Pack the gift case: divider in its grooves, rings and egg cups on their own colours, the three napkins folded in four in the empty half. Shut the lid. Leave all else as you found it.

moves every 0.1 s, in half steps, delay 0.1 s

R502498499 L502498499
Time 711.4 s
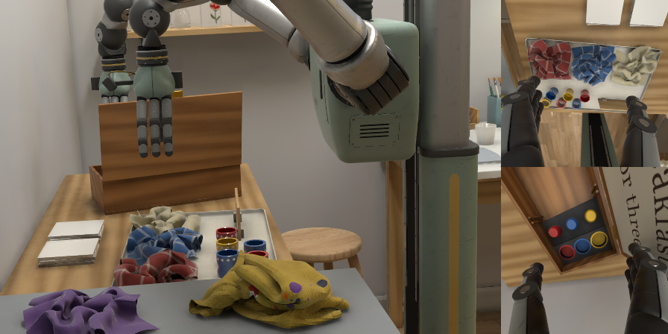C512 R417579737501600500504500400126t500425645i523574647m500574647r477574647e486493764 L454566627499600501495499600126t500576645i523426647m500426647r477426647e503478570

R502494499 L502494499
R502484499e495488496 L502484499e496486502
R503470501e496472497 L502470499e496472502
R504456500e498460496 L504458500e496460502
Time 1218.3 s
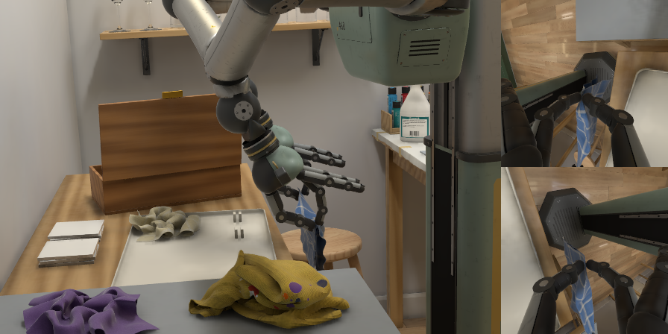C512 R522599645550587502587450504001t500492644i523603629m500510646r477602630e465500705 L522598588550587502413550496000t500505644i523397629m500488646r477398630e510494531

R464508501499500503500 L465508498499500503500
R462508500500500504500e498488496 L462506500499500503500
R461506498 L462506500499500503500e485494519
R461508498499500503500 L461508498500500504500
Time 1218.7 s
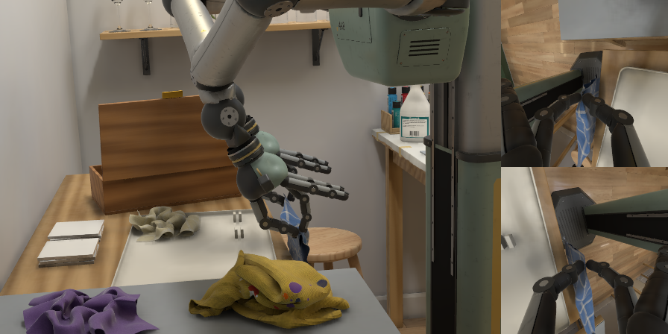C512 R514602645548587502587452504001t500492644i523603629m500510646r477602630e465499705 L514601588548587502413549496000t500505644i523397629m500488646r477398630e508494534

R461508498500500504500 L461510498500500504500
R461510498500500504500 L461512498500500504500e491514514
R461512498500500504500 L461512498
R459514499500500504500 L461514498498500505500
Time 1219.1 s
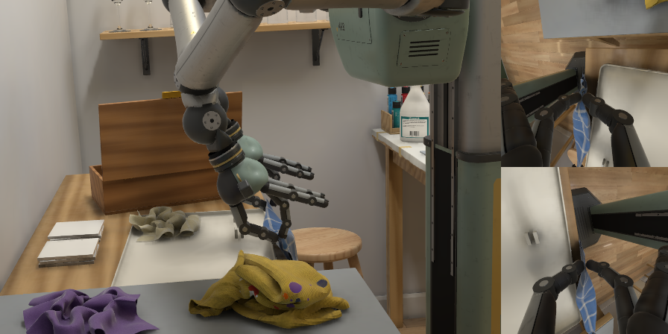C512 R505604644546589502588454504001t500492644i523603629m500510646r477602630e465498705 L505603588546589502411546496000t500505644i523397629m500488646r477398630e506495537

R459514499498500505500 L459514499498500505500
R459516499498500505500 L459516499498500505500
R461516498500500504500 L462516500500500504500
R461516498501500506500 L461516498501500506500
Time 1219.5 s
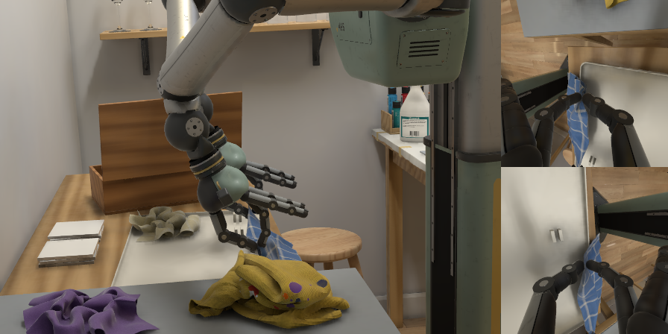C512 R496608644544590502590456505001t500492644i523603629m500510646r477602630e465498704 L495606587543590502410544496000t500505644i523397629m500488646r477398630e503497541

R461516498 L461516498
R461516498500500504500 L461516498498500505500
R463516499500500504500 L463516499498500505500
R463514499498500505500e499498485 L463516499
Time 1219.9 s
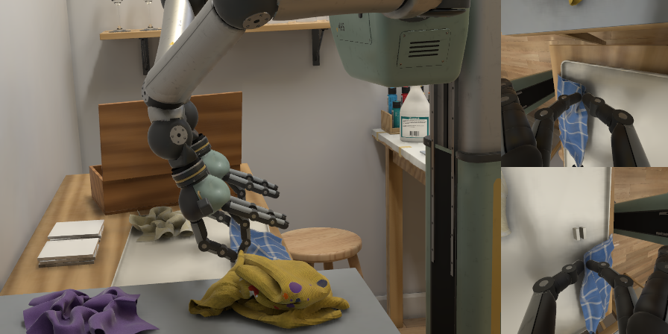C512 R487612644541591502591459504001t500492644i523603629m500510646r477602630e465499701 L486610587541591502409541496000t500505644i523397629m500488646r477398630e501499545

R465514498 L465516498500500504500
R465514498500500504500 L468514499
R470514498 L468512499
R472510499 L470510498499500503500
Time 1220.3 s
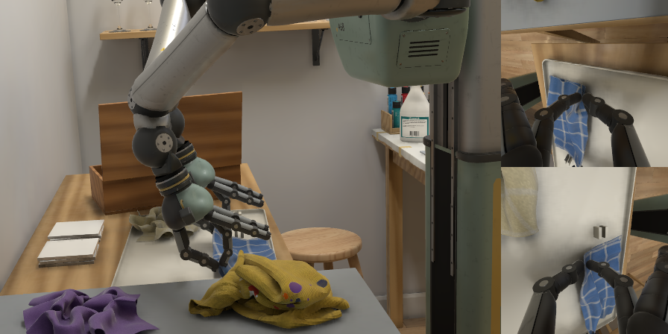C512 R479615643538592502592462505001t500492644i523603629m500510646r477602630e465500699 L478614587538592502408538496000t500505644i523397629m500488646r477398630e498501550

R473508501 L475508500
R477504499 L478506501
R478504498 L478504501
R478504498 L478502498
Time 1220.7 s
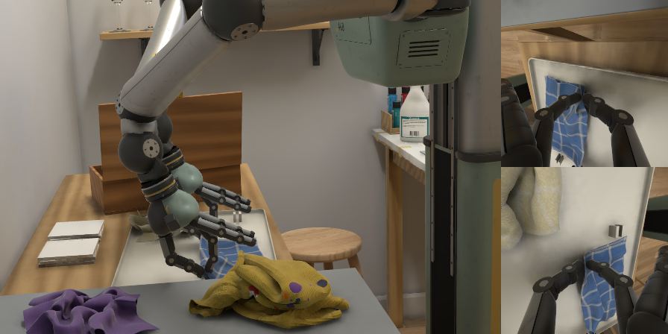C512 R472617643538592502592462505001t500492644i523603629m500510646r477602630e465501696 L472616586538593501407538496000t500505644i523397629m500488646r477398630e497503555

R481504499 L481502499
R489500501 L488502499
L498500501
hold
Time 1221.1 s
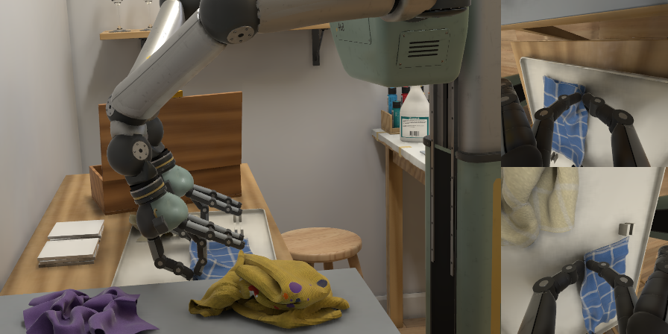C512 R468618643538593502592462505001t500492644i523603629m500510646r477602630e465502694 L467617586538593501407538496000t500505644i523397629m500488646r477398630e495505559

hold
hold
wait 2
L504500498
hold
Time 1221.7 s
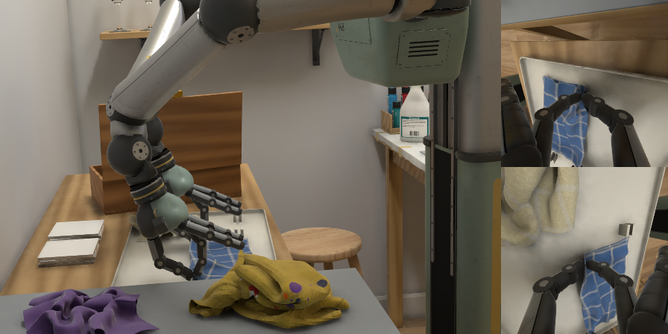C512 R468618643538593502592462505001t500492644i523603629m500510646r477602630e465502694 L468617586537593501407537496000t500505644i523397629m500488646r477398630e495505559

hold
L503498501
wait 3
Rt500492501m500504501 Lt500511501m500499500
Rt500487501m500509501 Lt500516501m500495500
Rt500482501m500514501 Lt500522501m500490500
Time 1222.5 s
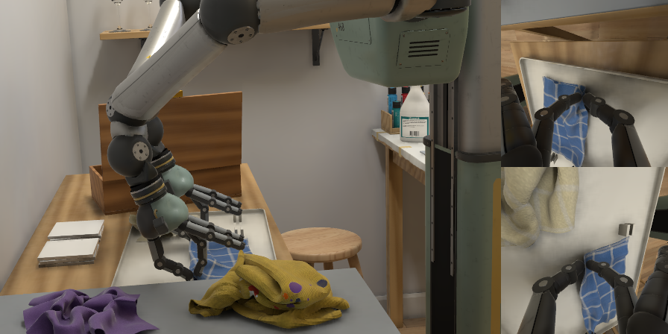C512 R468618643538593502592462505004t500489644i523603629m500511646r477602630e465502694 L468617586537593501407537496002t500509644i523397629m500488646r477398630e495505559

Rt500487500 Lt500515501m500489501
Rt500493500m500506500 Lt500508500
Rt500498500 Lt500502500m500496500
hold
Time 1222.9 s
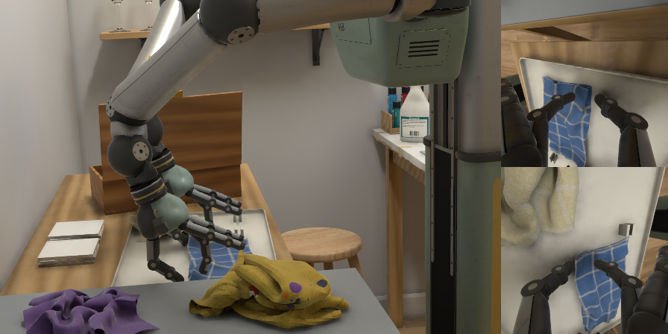C512 R468618643538593502592462505030t500475645i523603629m500523647r477602630e465502694 L468617586537593501407537496030t500525645i523397629m500477647r477398630e495505559

hold
R500498500 L503496501
hold
L500496500
R501494502 L500494500
R500490500499500503500 L500490500501500502500
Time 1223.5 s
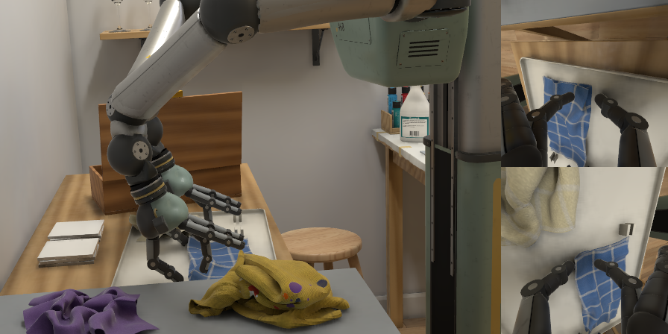C512 R468618643538593502592462505030t500475645i523603629m500523647r477602630e465502694 L468617586537593501407537496031t500525645i523397629m500477647r477398630e495504559

R500486500500500504500 L500486500500500504500
R502482499501502506500 L502482499498500505500
R502476499499504507500 L505478497499500507500
R505470497499504512500 L507472496499500512500
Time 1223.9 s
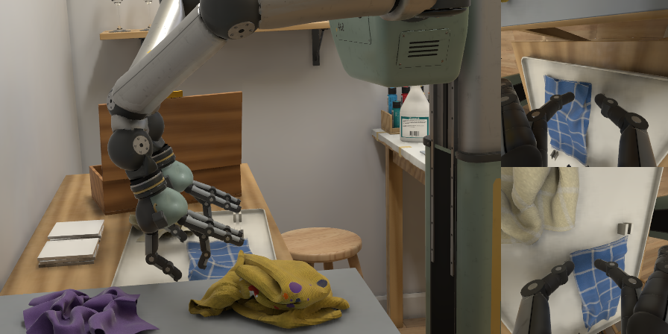C512 R467616642535594502594465504030t500475645i523603629m500523647r477602630e465499696 L467614586535594501406535496031t500525645i523397629m500477647r477398630e496502557

R508464494501506515500 L509464495500500516500
R510460493503510519500 L511458492501500518500
R510456490502512521500 L515456490500500521500
R510464490501510518500 L514466492500500516500
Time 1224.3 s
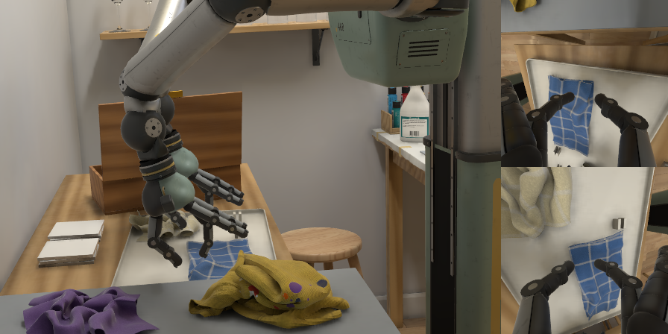C512 R468609641525597501597475499030t500475645i523603629m500523647r477602630e465494699 L468607585525597501403525496031t500525645i523397629m500477646r477398630e500495546

L508482498
hold
R499500503 L498500501500500500500
hold
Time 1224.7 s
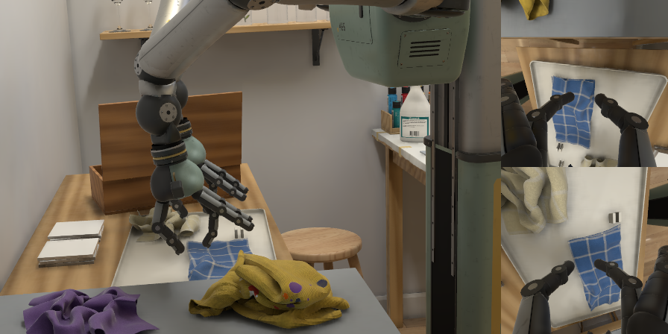C512 R469604640517599500598483495030t500475645i523603629m500523647r477602630e465491701 L470603584517598501402517496031t500525645i523397629m500477647r477398630e503492541

hold
hold
hold
hold
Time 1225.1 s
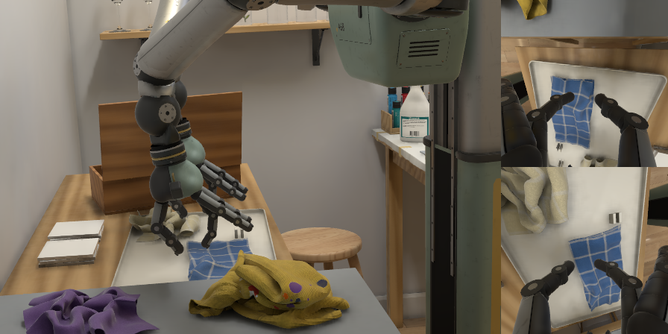C512 R469604640517598500598483495030t500475645i523603629m500523647r477602630e465491701 L470603584517598501402517496031t500525645i523397629m500477646r477398630e503492541

R502498499
hold
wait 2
Rt500498501i500498502m500503501r500500499 L503498501
Rt500485504i500492507m500515503r500494505
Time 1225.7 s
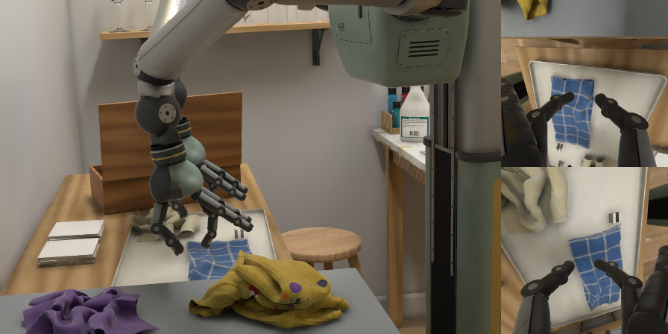C512 R469604640517598500598483495030t500475645i523603629m500523647r477602630e465491701 L470603584517598501402517496031t500525645i523397629m500477646r477398630e503492541

Rt500471505i500482513m500531504r500488509
Rt500457501i500475515m500544500r500482512
Rt500460497i500478512m500534497r500480510
Rt500473495m500524495
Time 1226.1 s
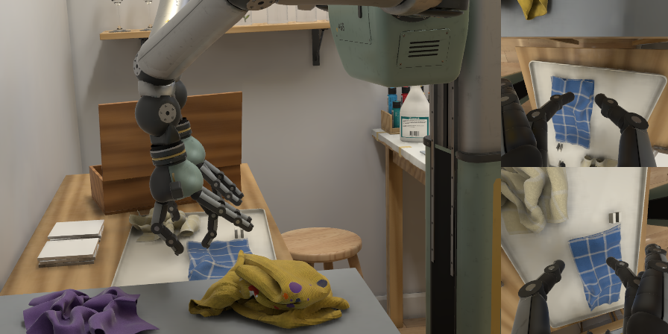C512 R469604640517598500598483495081t500452650i523588640m500550651r477587641e465491701 L470603584517598501402517496031t500525645i523397629m500477646r477398630e503492541

Rt500485496m500511497
Rt500493497
hold
R504498498501508502500t500502499i500496500m500496500r500497500 L505494497499500503500e502492499
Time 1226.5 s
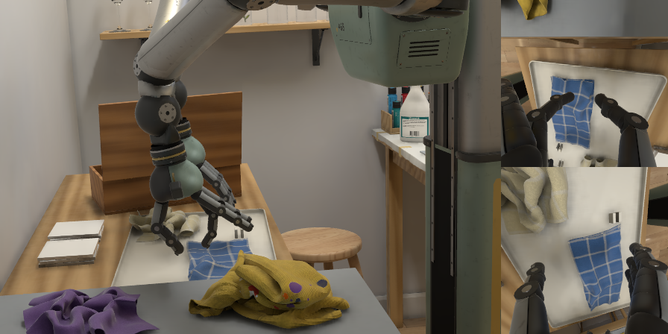C512 R469604640517598500598483495126t500425646i523575646m500574647r477574646e465491701 L470603584517598501402517496031t500525645i523397629m500477646r477398630e504492541

R508496489503522505500t500506499i500492500m500492500r500493500e501500493 L511486494498500505500e507484487
R512494484502530508500t500509500i500490500m500490500r500490500e500500491 L515480494500500509500
R513494482502532508500t500511500i500490500m500490500r500489500 L515478494500500509500
R514496483502534508500t500510500i500490500m500490500r500489500 L514480492500500509500
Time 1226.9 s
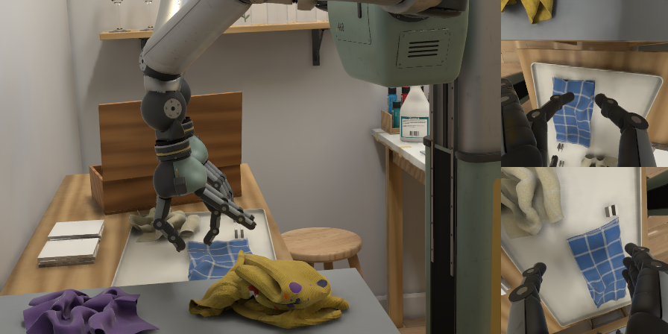C512 R470604638514599499597486481118t500431645i523567647m500566647r477567647e465490700 L471601583514599501401514496031t500525645i523397629m500477646r477398630e506489538

R511496483503534510500t500508500i500489500m500490500r500489500 L514480492498500510500
R509496484503532510500t500506500i500489500m500490500r500489500 L514480492498500510500
R511494483500532509500t500506500i500489500m500490500r500489500 L514478492500500509500
R513494482500532509500t500507500i500489500m500490500r500489500 L515480494499500507500
